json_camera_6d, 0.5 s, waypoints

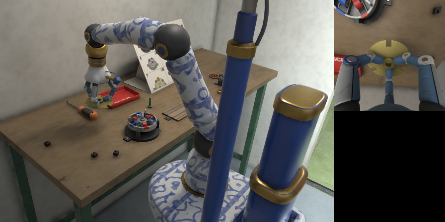R -251 -33 1129, -7 86 50, -89 17 -42, 23, tips 0 -21 132, 16 9 132, -16 9 132. Base. Camera 667, 6 -86 -50
{"arm": {"position": [-0.251, -0.033, 1.129], "rotation": [0.447, 0.478, -0.756, -0.892, 0.169, -0.420], "gripper": 0.023, "thumb": [0.000, -0.021, 0.132], "index": [0.016, 0.009, 0.132], "middle": [-0.016, 0.009, 0.132]}, "base": [0.000, 0.000, 0.000]}

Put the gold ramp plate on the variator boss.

{"arm": {"position": [-0.106, -0.020, 1.124], "rotation": [0.345, 0.488, -0.802, -0.937, 0.126, -0.326], "gripper": 0.008, "thumb": [0.000, -0.016, 0.129], "index": [0.009, 0.005, 0.127], "middle": [-0.009, 0.006, 0.127]}, "base": [0.000, 0.000, 0.000]}
